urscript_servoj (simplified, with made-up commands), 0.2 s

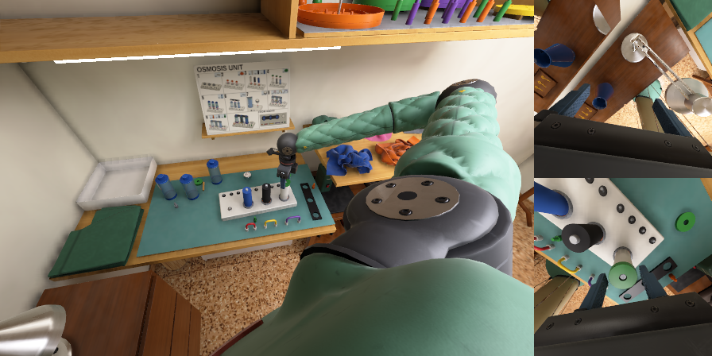R joints 56 87 -86 120 -108 66 13, 513 -539 161, -1 -1 -100, 42 -91 0, 56. L joints 26 105 -20 134 104 -85 37, 470 494 514, 0 0 -100, 0 -100 0, 110. Torso joints 915. Base. Head -43 46. Camera 116 -55 835, 50 -47 -73, -68 -73 0
right: servoj([0.9797, 1.5103, -1.4998, 2.0938, -1.8851, 1.1547, 0.2229])
right: rq_move(125)
left: servoj([0.4487, 1.8366, -0.3489, 2.3344, 1.8226, -1.4838, 0.6524])
left: rq_move(0)
set_torso([0.915])
set_base([0.000, 0.000, 0.0000])
set_head([-0.7464, 0.8078])

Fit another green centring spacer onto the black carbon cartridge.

right: servoj([0.9944, 1.5254, -1.4771, 2.1022, -1.8570, 1.1831, 0.2056])
right: rq_move(99)
set_base([0.000, 0.000, 0.0005])
set_head([-0.7445, 0.8072])
